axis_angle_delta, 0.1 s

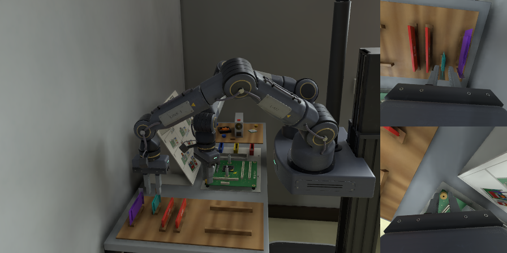R 427 165 33, -1 -1 -100, 63 -78 0, 23. L 581 345 82, 0 -1 -100, 100 -2 0, 24. Base. Camera 257 1326 679, 18 -92 -35, -98 -17 -5

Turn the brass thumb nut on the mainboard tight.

right position: 0.0 0.0 -0.1; rotation: 0.06 0.00 1.00 7.4; gripper: 1.7
left position: 0.0 0.0 0.0; rotation: 1.00 0.04 -0.02 0.1
